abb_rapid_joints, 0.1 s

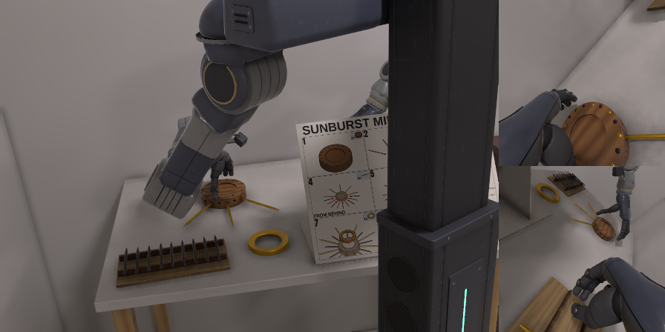R joints 80 72 -111 82 114 -55 -81, 412 -323 868, -1 1 -100, 35 94 0, 10, tips 15 35 125, 24 60 125, 7 59 126, -10 40 66, -21 40 59. L joints 16 41 -59 63 43 -52 -14, 574 11 834, 0 0 -100, -71 71 0, 96, tips 15 27 115, 21 -121 115, 4 -121 116, -13 -121 113, -29 -117 92. Torso joints 647. Base. Camera -626 634 1479, 79 -47 -40, -54 -84 -9
T_ROB_R: MoveAbsJ [80.1,72.4,-110.8,82.5,114.1,-55.4,-80.6], vmax, fine, tool0;
T_ROB_R: g_MoveTo 10.0;
T_ROB_R: Set_thumb [14.6,34.6,124.7];
T_ROB_R: Set_index [23.9,59.6,125.3];
T_ROB_R: Set_middle [6.6,59.5,125.8];
T_ROB_R: Set_ring [-9.9,40.0,66.1];
T_ROB_R: Set_little [-21.4,39.6,59.1];
T_ROB_L: MoveAbsJ [16.2,41.3,-58.9,63.4,42.9,-51.8,-14.3], vmax, fine, tool0;
T_ROB_L: g_MoveTo 96.0;
T_ROB_L: Set_thumb [14.8,26.6,114.7];
T_ROB_L: Set_index [20.8,-120.5,115.2];
T_ROB_L: Set_middle [3.8,-121.1,116.4];
T_ROB_L: Set_ring [-12.7,-120.7,112.9];
T_ROB_L: Set_little [-28.7,-116.7,92.4];
Set_torso [647.0];
Set_base [0.0,0.0,0.0];

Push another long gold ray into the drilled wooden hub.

T_ROB_R: MoveAbsJ [84.2,72.5,-109.9,79.0,115.8,-56.4,-83.0], vmax, fine, tool0;
T_ROB_R: g_MoveTo 10.2;
T_ROB_R: Set_thumb [14.6,34.4,124.7];
T_ROB_R: Set_index [23.8,59.9,125.3];
T_ROB_R: Set_middle [6.6,58.7,125.5];
T_ROB_R: Set_ring [-9.8,40.0,65.6];
T_ROB_R: Set_little [-21.2,39.6,58.5];
T_ROB_L: MoveAbsJ [16.1,40.5,-58.9,63.7,40.5,-51.3,-11.3], vmax, fine, tool0;
T_ROB_L: Set_thumb [14.8,25.6,115.7];
T_ROB_L: Set_index [20.8,-117.5,117.2];
T_ROB_L: Set_middle [3.8,-120.0,117.4];
T_ROB_L: Set_ring [-12.7,-119.7,113.9];
T_ROB_L: Set_little [-28.8,-116.9,92.2];
Set_base [-0.1,0.1,0.0];
